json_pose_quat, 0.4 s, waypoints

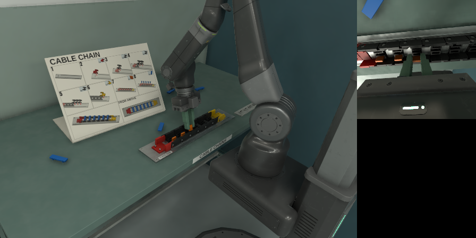R 347 57 44, -28 -3 -96, 10 -100 0, 17. Base. Camera -262 686 593, 63 -59 -52, -65 -76 8
{"arm": {"position": [0.347, 0.057, 0.044], "rotation": [0.006, 0.989, 0.049, -0.140], "gripper": 0.017}, "base": [0.000, 0.000, 0.000]}

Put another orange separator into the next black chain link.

{"arm": {"position": [0.346, 0.055, 0.042], "gripper": 0.000}}
